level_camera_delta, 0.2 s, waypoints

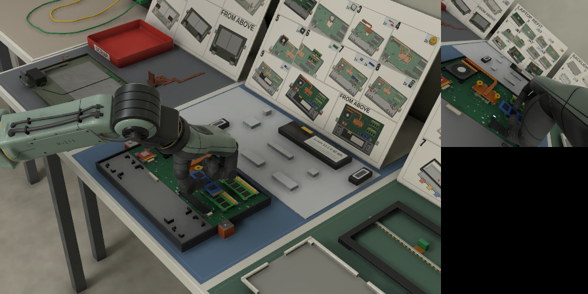R -42 752 935, 6 100 3, 79 -6 61, 6, tips 23 37 129, 24 72 131, 8 53 80, -13 50 71. Base. Camera 790, -2 58 81, 100 3 0

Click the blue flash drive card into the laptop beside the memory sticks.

R481512481501500501494t499503499i501496498m500500499r500500500 B500500500
